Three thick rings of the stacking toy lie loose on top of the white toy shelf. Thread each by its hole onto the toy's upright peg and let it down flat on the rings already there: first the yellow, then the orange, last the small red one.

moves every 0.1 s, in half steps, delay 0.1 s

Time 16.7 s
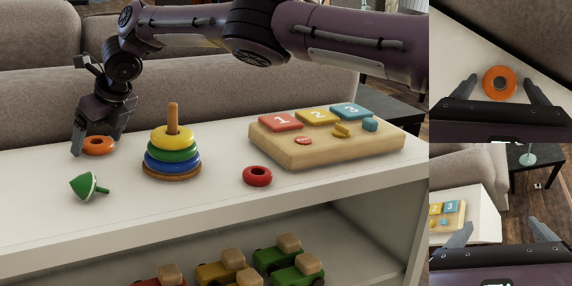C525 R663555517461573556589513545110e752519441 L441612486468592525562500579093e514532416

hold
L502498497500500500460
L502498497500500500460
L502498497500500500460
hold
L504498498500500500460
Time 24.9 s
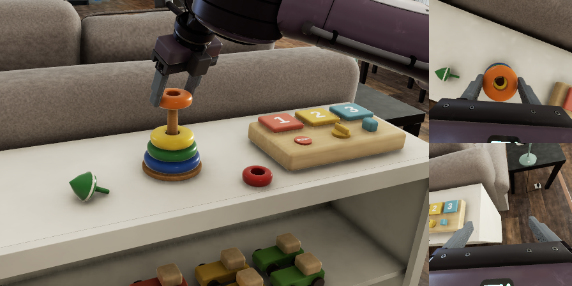C525 R663556517461573556589513545110e752519441 L481581470473592529575500566066e506516376

L501556498
L500548497
L500530497
L502514497
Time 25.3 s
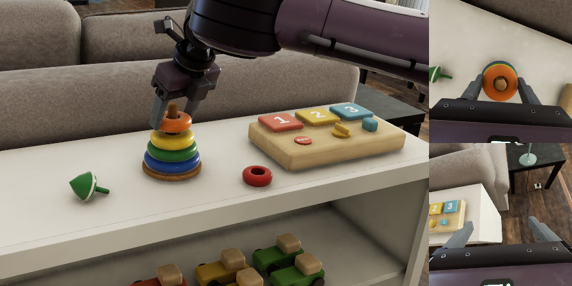C525 R663556517461573556589513545110e752519441 L480591470473592529575501567066e505519376

hold
L501500498500502500500
hold
hold
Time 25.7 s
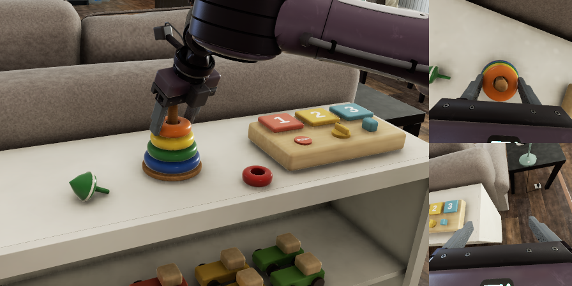C525 R663555517461573556589513545110e752519441 L480593470473592530575500566066e505520376

L501502498500500500514
hold
hold
hold
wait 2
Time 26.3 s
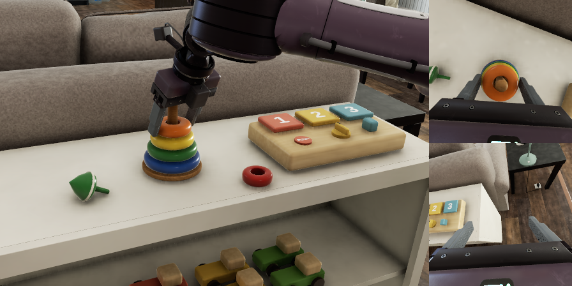C525 R663556517461573556589513545110e752519441 L480593469474592530575500566080e505520376

L501492498
L501478498
L507464498500504500500e503486500
L540462491498516499500e503486490
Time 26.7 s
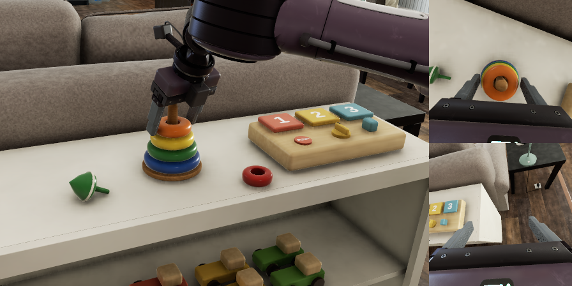C525 R663555517461573556589513545110e752519441 L480591470474592530575500566080e505520376

L575470482496528499500e502494481
L594486477494532498500e502498478
L600502476495532496500
L600518476495532496500
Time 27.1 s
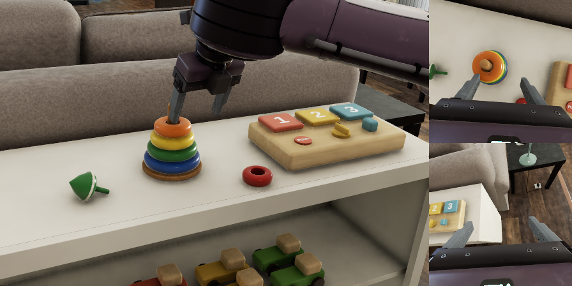C525 R663555517461573556589513545110e752519441 L497586466481593532587501549080e506518370

L597530476494532498500
L588546477494532498500
L572556482495530496500
L545556487495524496500
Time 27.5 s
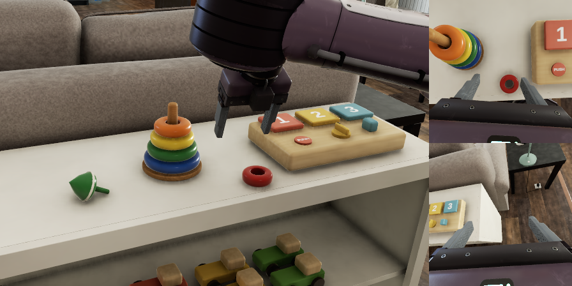C525 R663556517461573556589513545110e752519441 L517594461490595531597501526080e505521369

L521544493497514498500
L507524498
L501506498501502498500
hold
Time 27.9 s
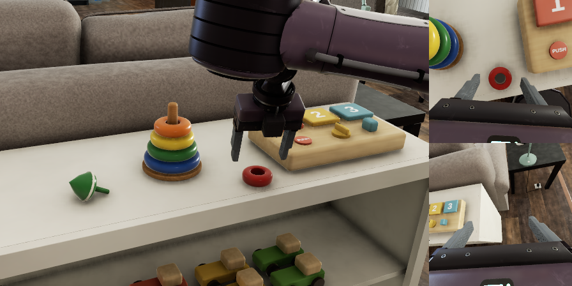C525 R663556517461573556589513545110e752519441 L522602460494595530598500517080e505523370

hold
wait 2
L500498500
L499498502
hold
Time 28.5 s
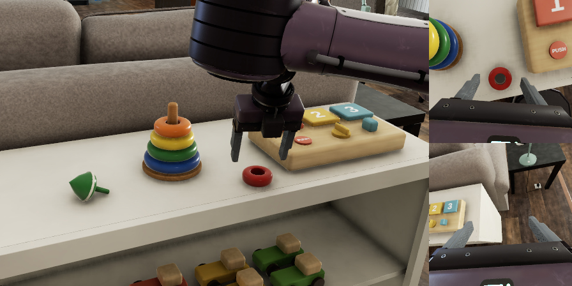C525 R663556517461573556589513545110e752519441 L522602460495595530599500517080e505523369

hold
hold
L501512498
L501526498
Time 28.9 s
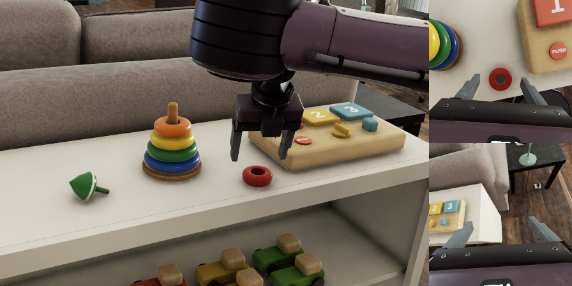C525 R663556517461573556589513545110e752519441 L521603460495595530599500517080e505523370

L501534498
L500536497e500500510
L501532498
L500522500502500501500
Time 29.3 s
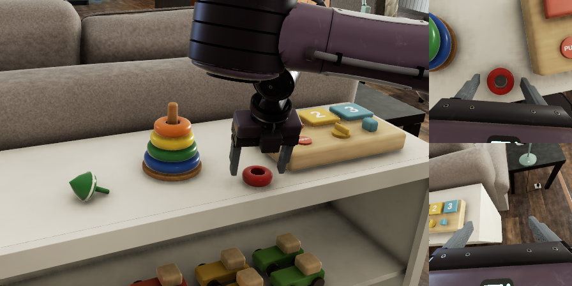C525 R663556517461573556589513545110e752519441 L521610460495595530599500517080e505524371

L500512497
hold
L501500498
hold
hold
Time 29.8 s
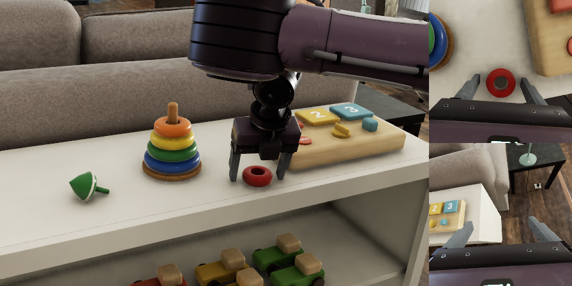C525 R663555517461573556589513545110e752519441 L521612460495595531599500517080e505524371

hold
L501498498500500500460
L501498498500500500460
L500498500500500500460
hold
L500498497
L500498497500500500460
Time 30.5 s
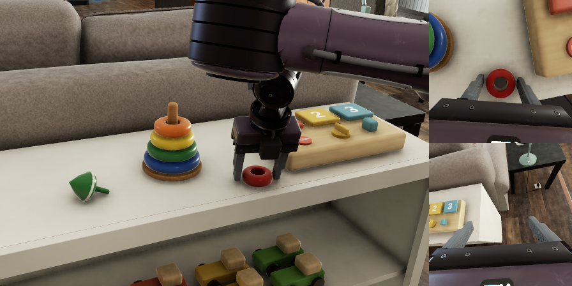C525 R663556517461573556589513545110e752519441 L521612461495595530599500517058e504524372

L501498498500500500490
L501500498500500500490
L501490498500500500490
L500472497
L492450501500496500500
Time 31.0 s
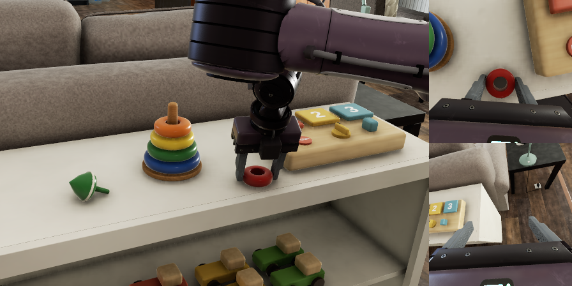C525 R663556517461573556589513545110e752519441 L521611460495595530599500517056e505524371

L478428506500490500500
L461418508500484500500
L446420511500484500500
L435426513500484500500
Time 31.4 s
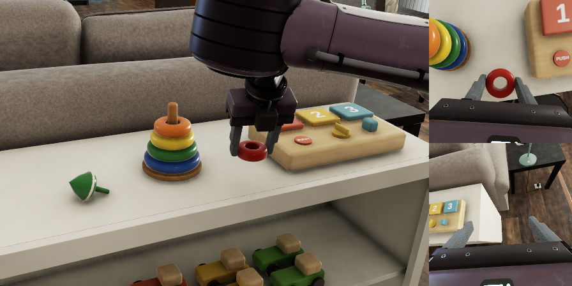C525 R663556517461573556589513545110e752519441 L515595462492595530597500525056e505521370

L428430515500484500500
L427434516499484502500e504470521
L424438517499484502500e505470526
L420444519502484501500e506470528
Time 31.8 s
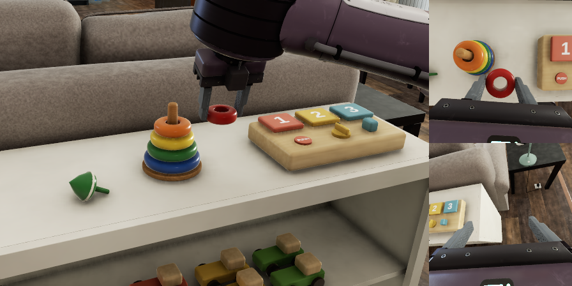C525 R663555517461573556589513545110e752519441 L499580466489595528593500537056e506515373

L418456518502484501500e508468532
L431476515502488501500e508472529
L454504507499492502500
L475514503
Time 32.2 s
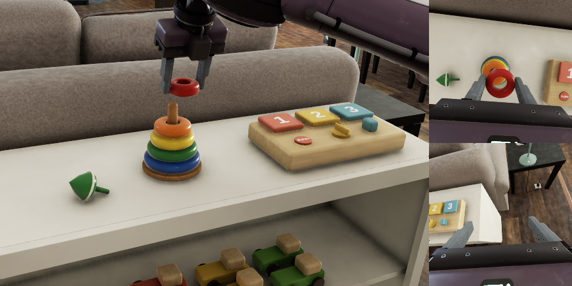C525 R663556517461573556589513545110e752519441 L484573469486595528589499545056e507510378

L492508501502498501500
hold
hold
hold
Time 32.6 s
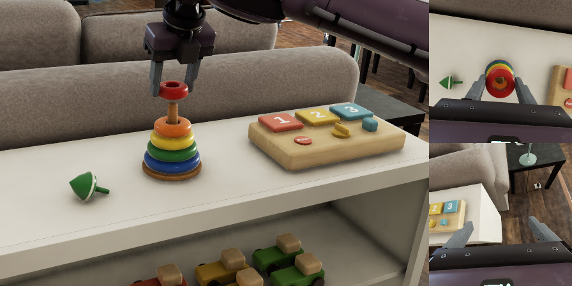C525 R663555517461573556589513545110e752519441 L480575470485595527588500548056e507511379

hold
L503510500
L503522500
L503528500
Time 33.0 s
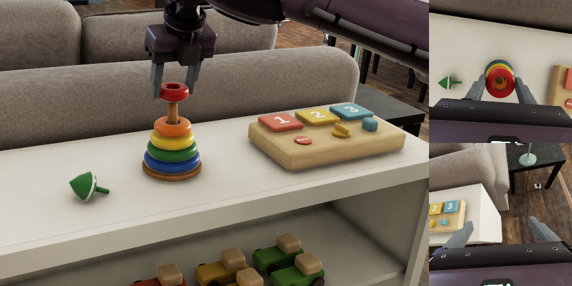C525 R663556517461573556589513545110e752519441 L481577470485595527588500547056e507511379

L501528498
L502532497
L501534498
L501530498
